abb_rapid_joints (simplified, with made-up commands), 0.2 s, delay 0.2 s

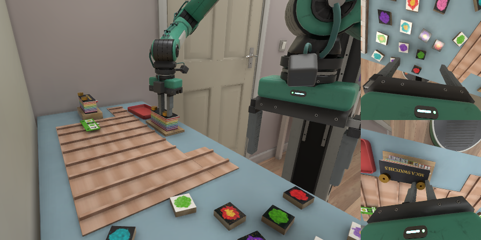R joints -11 56 -25 113 42 -74 25, 345 -391 73, 1 -1 -100, -17 99 -1, 24. L joints 38 23 -66 97 44 -94 62, 496 66 138, 0 0 -100, 0 -100 0, 110. Torso joints 870. Base. Camera 816 143 304, -67 -66 -34, -70 71 0
T_ROB_R: MoveAbsJ [-11.4,55.9,-25.2,113.1,41.8,-74.4,25.0], v10, fine, tool0;
T_ROB_R: g_MoveTo 23.5;
T_ROB_L: MoveAbsJ [38.2,22.8,-65.7,97.3,43.6,-94.1,62.2], v10, fine, tool0;
T_ROB_L: g_MoveTo 110.0;
Set_torso [869.9];
Set_base [0.0,0.0,0.0];

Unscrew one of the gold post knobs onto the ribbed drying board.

T_ROB_R: MoveAbsJ [-3.4,62.2,-37.6,113.1,44.6,-69.1,-18.6], v300, fine, tool0;
T_ROB_R: g_MoveTo 20.9;
Set_base [0.1,0.1,0.0];
